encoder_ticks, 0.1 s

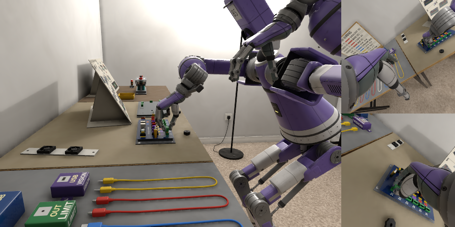R joints 128 -1 -94 85 -125 83 -91, 559 143 45, 1 0 -100, 100 1 1, 6, tips 16 36 123, 24 58 125, 6 57 124, -10 43 56. L joints 148 97 -61 127 100 -100 31, 348 367 259, 0 0 -100, -100 0 0, 96, tips 15 12 123, 21 -106 124, 4 -106 125, -13 -107 122. Torso joints 280. Base. Camera 634 942 317, -10 -96 -26, -99 11 1
3505,2036,974,3011,631,2997,1009,6,16,36,123,24,58,125,6,57,124,-10,43,56,3732,3151,1352,3494,3189,905,2405,96,15,12,123,21,-106,124,4,-106,125,-13,-107,122,280,0,0,2048

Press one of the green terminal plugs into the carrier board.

3497,2037,967,3012,627,2992,1012,0,18,60,113,21,46,120,5,45,118,-10,42,56,3731,3150,1352,3493,3188,905,2405,96,15,12,123,21,-106,124,4,-106,125,-13,-107,122,279,0,0,2048
